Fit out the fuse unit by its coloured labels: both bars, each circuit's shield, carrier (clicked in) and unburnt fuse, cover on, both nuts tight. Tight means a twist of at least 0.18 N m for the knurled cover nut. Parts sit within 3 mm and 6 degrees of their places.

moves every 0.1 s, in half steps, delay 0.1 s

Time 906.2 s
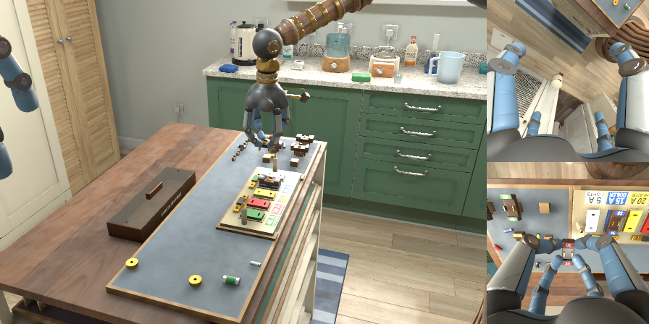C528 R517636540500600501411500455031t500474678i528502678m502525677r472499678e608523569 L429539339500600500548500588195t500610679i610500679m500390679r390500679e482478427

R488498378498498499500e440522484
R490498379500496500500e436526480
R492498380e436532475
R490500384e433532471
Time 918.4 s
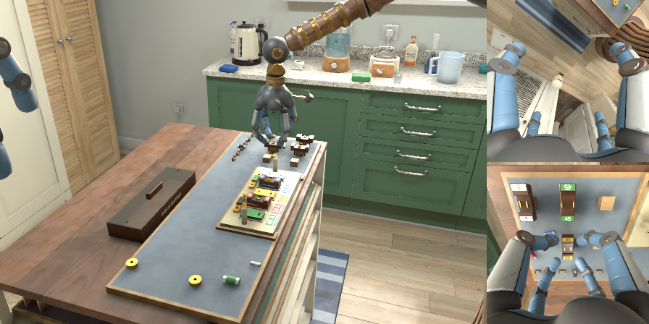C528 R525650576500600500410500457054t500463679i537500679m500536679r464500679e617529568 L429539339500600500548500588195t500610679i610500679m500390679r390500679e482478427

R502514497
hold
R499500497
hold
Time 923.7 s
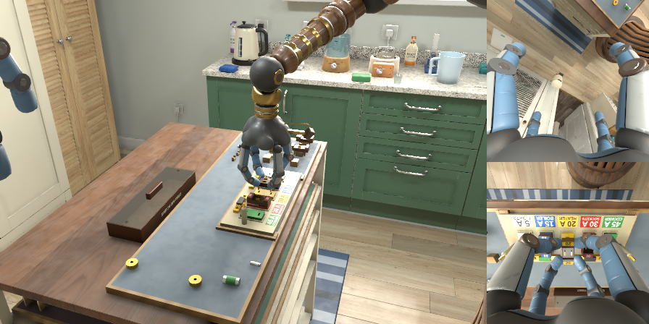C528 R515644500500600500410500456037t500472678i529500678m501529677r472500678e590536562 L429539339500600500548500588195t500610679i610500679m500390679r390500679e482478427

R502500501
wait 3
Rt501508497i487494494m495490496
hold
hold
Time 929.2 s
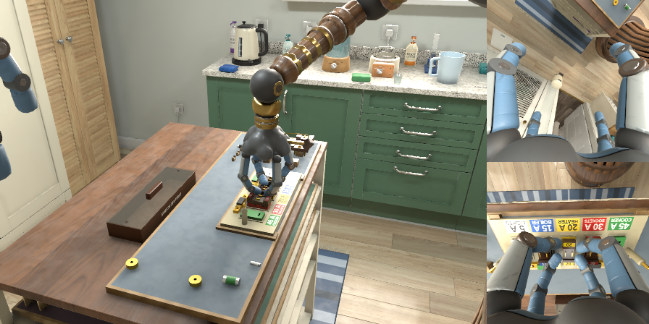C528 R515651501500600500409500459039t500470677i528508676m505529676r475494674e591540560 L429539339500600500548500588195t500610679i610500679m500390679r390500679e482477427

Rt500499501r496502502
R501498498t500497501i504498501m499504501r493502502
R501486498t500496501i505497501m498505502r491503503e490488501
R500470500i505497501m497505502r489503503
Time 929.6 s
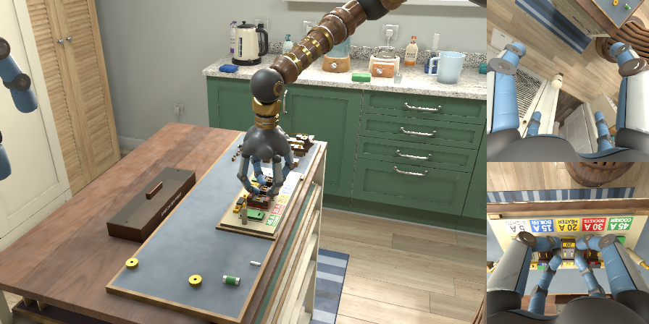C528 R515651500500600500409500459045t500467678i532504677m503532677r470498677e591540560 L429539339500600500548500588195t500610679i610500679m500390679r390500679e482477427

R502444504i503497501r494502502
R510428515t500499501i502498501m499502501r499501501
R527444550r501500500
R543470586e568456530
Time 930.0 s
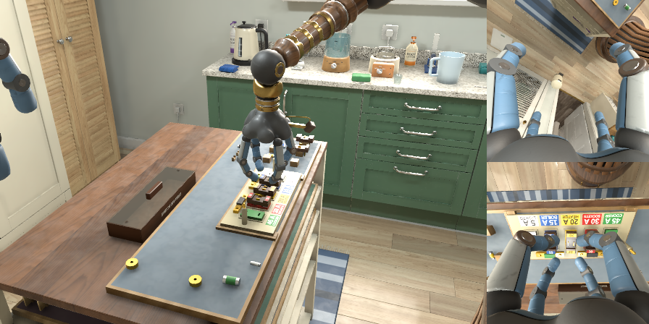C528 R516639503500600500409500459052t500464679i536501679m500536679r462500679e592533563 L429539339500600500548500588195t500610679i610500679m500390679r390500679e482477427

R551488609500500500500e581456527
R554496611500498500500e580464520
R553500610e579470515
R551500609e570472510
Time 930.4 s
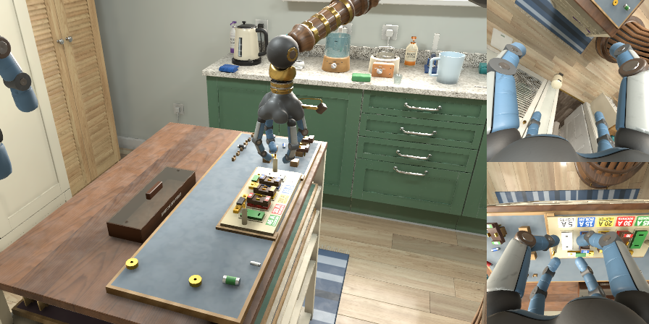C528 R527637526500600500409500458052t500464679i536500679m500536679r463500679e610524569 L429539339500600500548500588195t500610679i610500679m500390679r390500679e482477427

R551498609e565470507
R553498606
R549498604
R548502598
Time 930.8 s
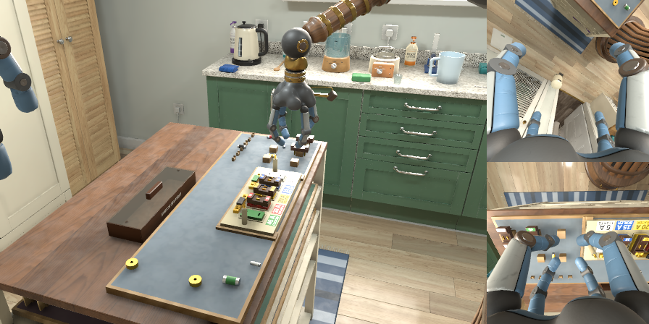C528 R538637550500600499409500458052t500464679i536500679m500536679r463500679e627517570 L429539339500600500548500588195t500610679i610500679m500390679r390500679e482478427

R538514579503498499500e529496498
R529524558e510502499
R515528534
R509528517
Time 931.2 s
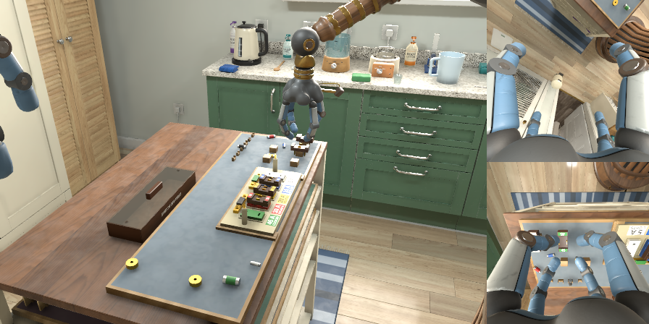C528 R546641567500600500410500457052t500464679i536500679m500536679r463500679e635516570 L429539339500600500548500588195t500610679i610500679m500390679r390500679e482478427

R504522505
R503514499500500500500
R503506499
R502502497
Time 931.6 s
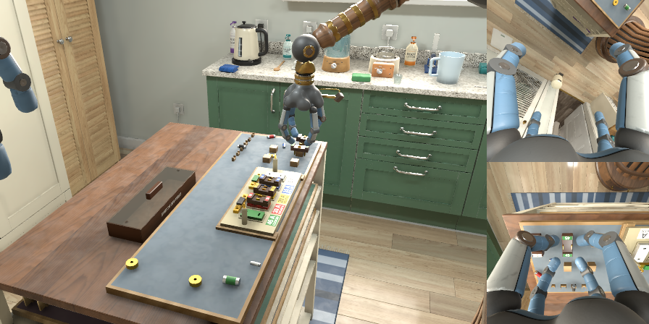C528 R547645569500600500410500457052t500464679i536500679m500536679r463500679e636519569 L429539339500600500548500588195t500610679i610500679m500390679r390500679e482478427

R500500496
hold
hold
R501498498
hold
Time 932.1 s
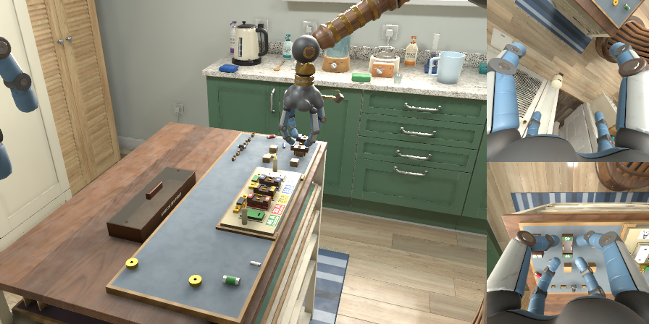C528 R547646569500600500410500457052t500464679i536500679m500536679r463500679e635520569 L429539339500600500548500588195t500610679i610500679m500390679r390500679e482478427

R499500497
R496504500
R496512500
R498520499500498500500
R499522497
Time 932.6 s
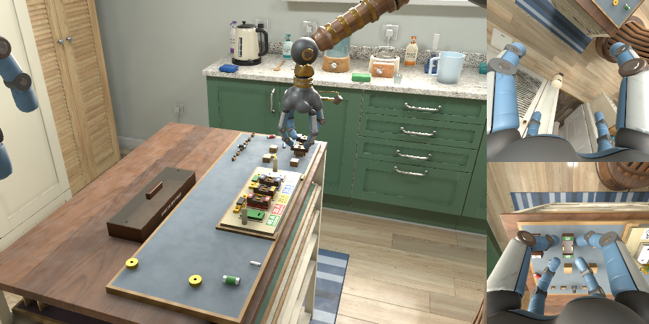C528 R546648569500600500410500457052t500464679i536500679m500536679r463500679e634521569 L429539339500600500548500588195t500610679i610500679m500390679r390500679e482478427

R500518496
R502510497
hold
hold
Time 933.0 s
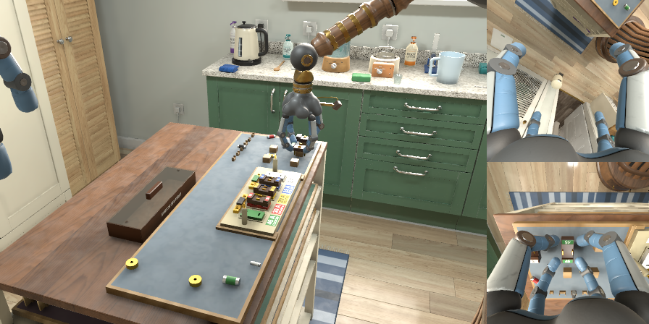C528 R546652569500600500410500456052t500464679i536500679m500536679r463500679e634524569 L429539339500600500548500588195t500610679i610500679m500390679r390500679e482478427

hold
hold
hold
R499498497
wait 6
Rt500506500i495500500m500495500r505500500
hold
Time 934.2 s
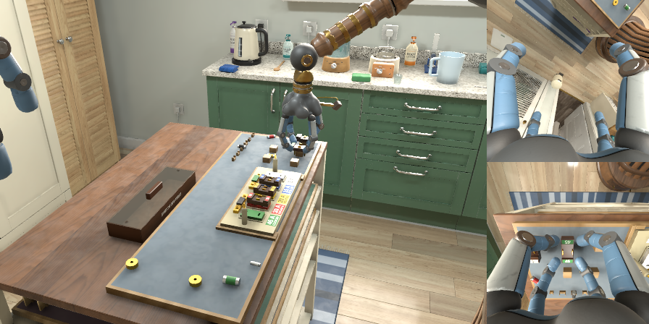C528 R546652569500600500410500456052t500464679i536500679m500536679r463500679e633524569 L429539339500600500548500588195t500610679i610500679m500390679r390500679e482478427

Rt500506500i495500500m500495500r505500500
Rt500506500i495500500m500494500r505500500
Rt500506500i495500500m500495500r505500500
Rt500501500i500499500m500494500r506500500
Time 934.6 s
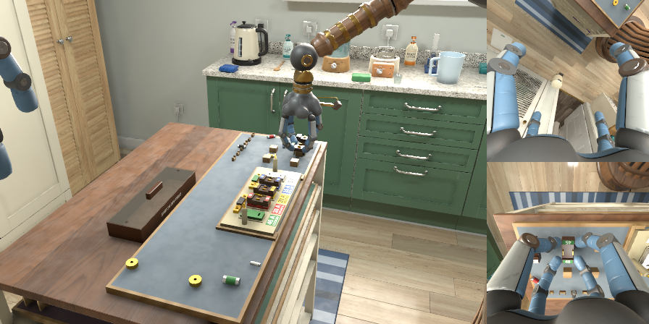C528 R546652569500600500410500456041t500470680i532501679m500531679r468500679e633524569 L429539339500600500548500588195t500610679i610500679m500390679r390500679e482478427

Rt500504498i496499498m499496498r504500498
Rt500507496i491499495m499491495r508500496
Rt500511494i485499493m499487493r512501493
Rt500511495m499486494r513501494
hold
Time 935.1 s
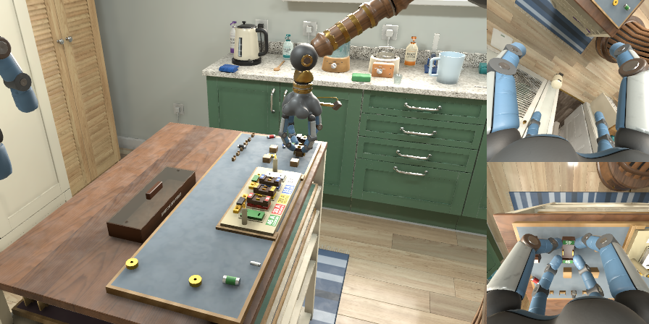C528 R546652569500600500410500456036t500473679i530501678m501528679r471499678e633524569 L429539339500600500548500588195t500610679i610500679m500390679r390500679e482478427

Rm499488494r511502495
Ri487496494
Rt500508496m497490495r511503495
hold
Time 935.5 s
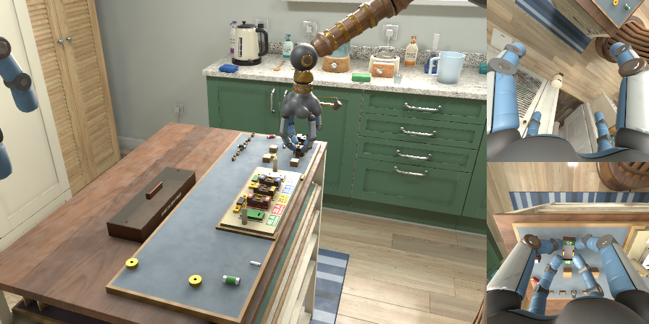C528 R546652569500600500410500456031t500474678i529503678m502525677r472499678e633524569 L429539339500600500548500588195t500610679i610500679m500390679r390500679e482478427

Rt500504498i493497497m498496498r506501497
Rt500501500i500500501m500500501r500499500
Rt500499500i501500500m500501500r499500500
Rt500499500i502500500m500502500r499500500
Rt500498499i502499499m500502499r498500499
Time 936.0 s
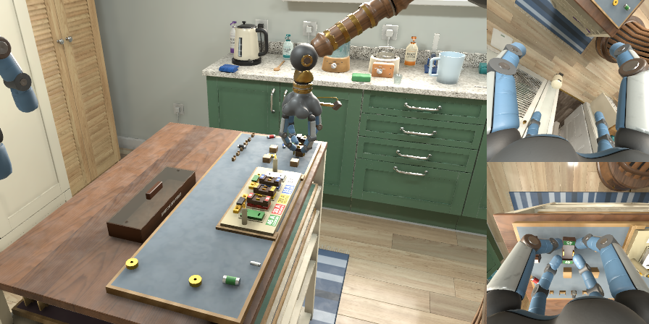C528 R546652569500600500410500456034t500473679i530503679m503527678r471498678e633524569 L429539339500600500548500588195t500610679i610500679m500390679r390500679e482478427

Rt500497500i503499500m500503500r497500500
Rt500491500i508498500m498509500r493501500
Ri507498500m498508501
Ri504498500m498506501r496501500
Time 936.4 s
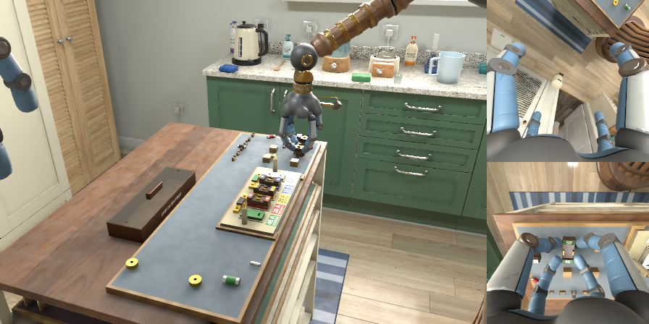C528 R546652569500600500410500456042t500469679i534502678m503530678r467498678e633524569 L429539339500600500548500588195t500610679i610500679m500390679r390500679e482478427

Ri500499500
hold
Rm499501500
Ri499499500
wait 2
R500498496502508501500
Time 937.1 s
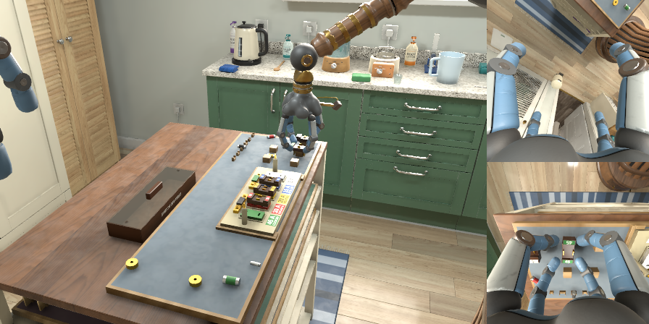C528 R546652569500600500410500456054t500463679i537500678m500536678r464499678e633524569 L429539339500600500548500588195t500610679i610500679m500390679r390500679e482478427

R500498496502514501500
R500498496500510500500
hold
hold
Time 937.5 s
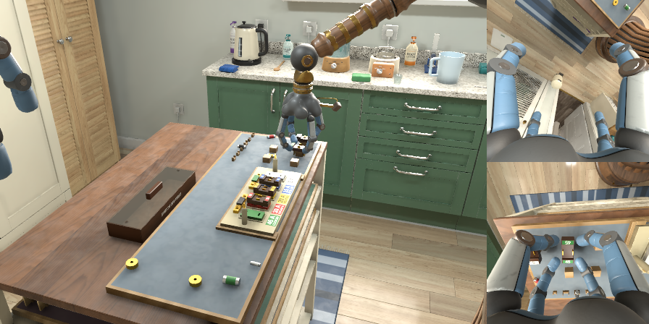C528 R546652569500600500407500462054t500463679i537500678m500536678r464499678e634525568 L429539339500600500548500588195t500610679i610500679m500390679r390500679e482478427

Rt500503500i498500500m500498500r501501500
Rt500505500i496500500m500496500r503501500
hold
Rt500505500i496500500m500496500r503500500
Rt500505500i496500500m500496500r504500500
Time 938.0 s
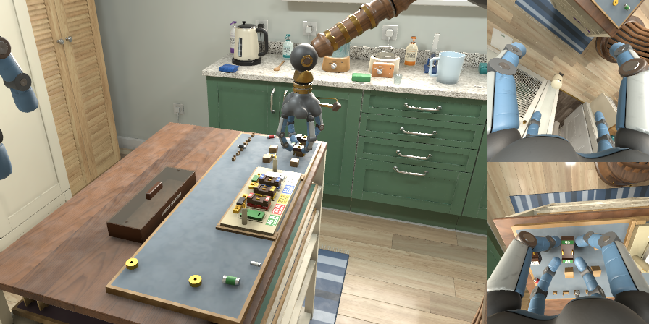C528 R545652569500600500407500462047t500467679i534500678m500534679r465500678e634525568 L429539339500600500548500588195t500610679i610500679m500390679r390500679e482478427

Rt500505500i496500500m500496500
Rt500499500i501500500m500496500r504500501
Rt500499500m500501500r504500501
Rt500502500i499500500m500499500r500500499
Rt500507498i493500498m500494497r505500497
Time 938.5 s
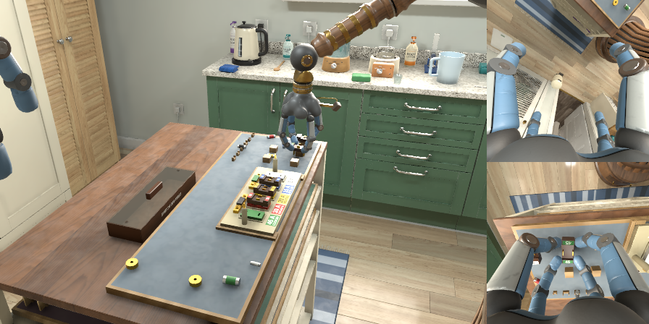C528 R545652569500600500407500462041t500470679i532500679m500530679r469500679e634525568 L429539339500600500548500588195t500610679i610500679m500390679r390500679e482478427

Rt500510496i488500495m500488495r509500495
Rt500510495i486499494m500486494r513500494
hold
Ri488497495m497491496r511502495
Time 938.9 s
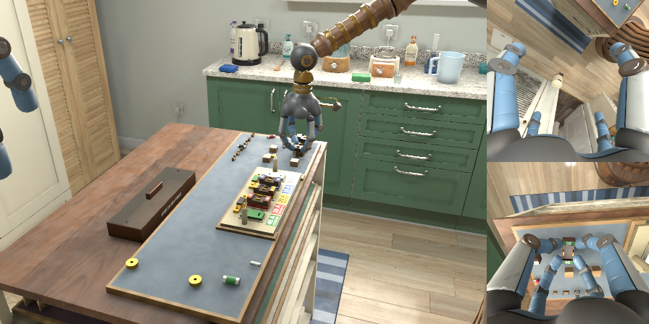C528 R546652569500600500407500462034t500474678i529502678m502527677r471499678e634525568 L429539339500600500548500588195t500610679i610500679m500390679r390500679e482478427

Ri488495495m496494498r508503497
Rm496494497r504504498
Ri488494495
R501496498
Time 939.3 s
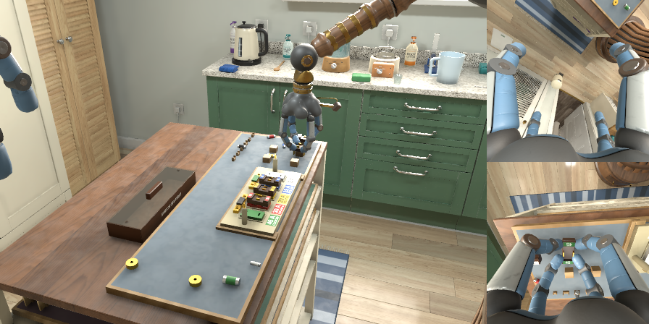C528 R546652569500600500407500462030t500474678i529503678m502524677r475498676e634525568 L429539339500600500548500588195t500610679i610500679m500390679r390500679e482478427

R501486498i488493494m495494497r504505498
R499470497e495480504
R498446495i488492494r504506498e498460508
R495424488
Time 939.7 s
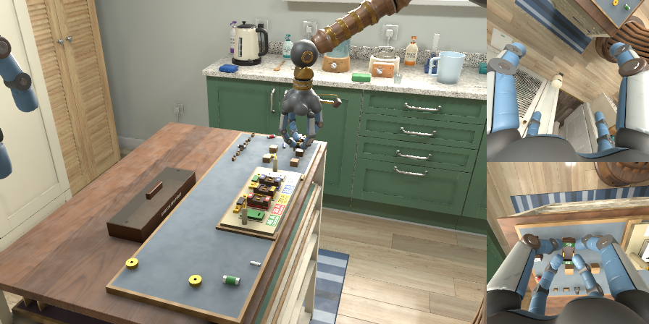C528 R545648569500600500407500462031t500474678i528503677m502525677r475498676e634523569 L429539339500600500548500588195t500610679i610500679m500390679r390500679e482478427

R486418460500498500500i488491495
R472426427500496500500
R460454399e449488505
R452480386498498499500i488490494m495494497r504507498e434508504
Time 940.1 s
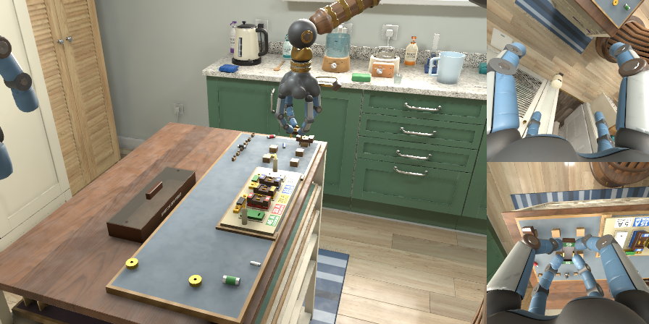C528 R541632558500600501408500461031t500474678i528503678m502525677r475498676e634513570 L429539339500600500548500588195t500610679i610500679m500390679r390500679e482478427

R451494380498496499500e424522501
R452498381e417526497
R454500382500496500500e414530493
R452498381e408534487
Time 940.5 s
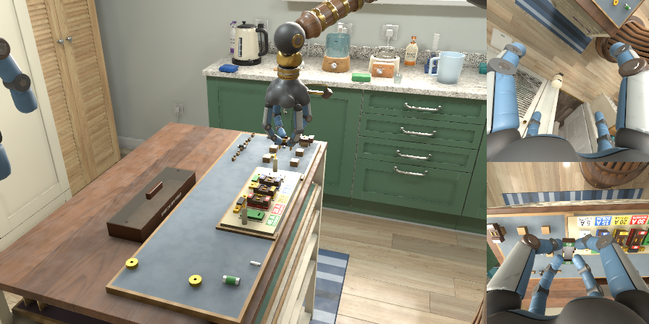C528 R530631533500600500409500459031t500474678i528503678m502525677r475498676e619516571 L429539339500600500548500588195t500610679i610500679m500390679r390500679e482478427

R453498379498496499500e404536483
R452498381e403536477
R453498379499496502500m494493497e398534470
R452500381e397536462
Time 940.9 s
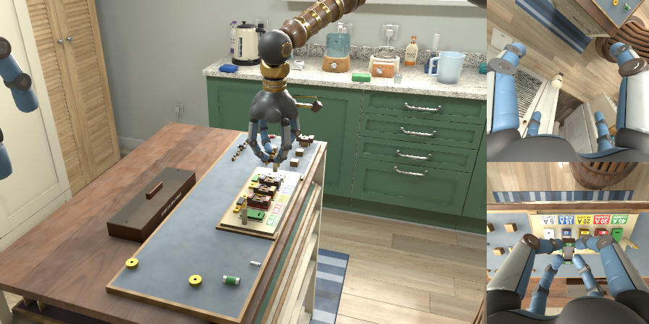C528 R518631504500600500410500456031t500474678i528503678m502525677r475498676e594524566 L429539339500600500548500588195t500610679i610500679m500390679r390500679e482478427

R453504384499496502500e397536455
R456510390
R465526411500498500500
R476540436500498500500t501507497m493493497
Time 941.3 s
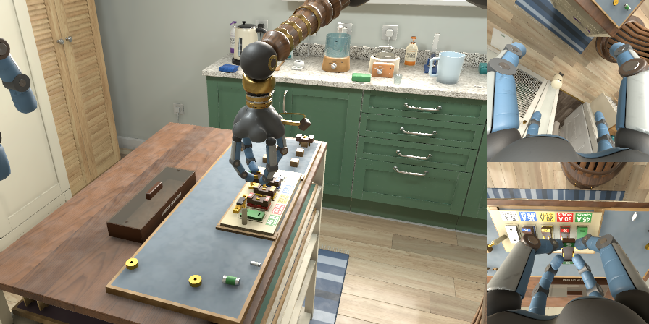C528 R509633483500600500411500455031t500474678i528503678m502525677r475498676e578530559 L429539339500600500548500588195t500610679i610500679m500390679r390500679e482478427

R488542464499498502500
R495536484
R500526496e493512492
R503518499
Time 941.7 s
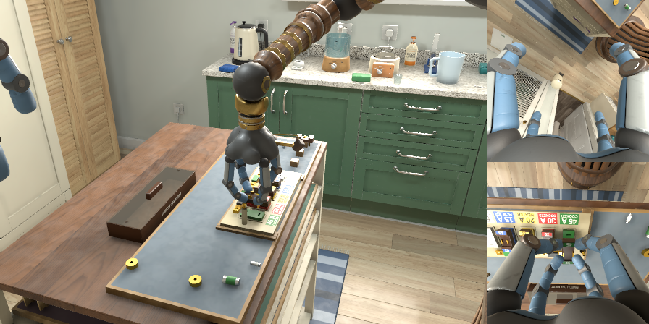C528 R506642476500600500411500454031t500474678i528503678m502525677r475498676e569538552 L429539339500600500548500588195t500610679i610500679m500390679r390500679e482478427

R502508501
R503504499
Rt501508496m492494497
hold
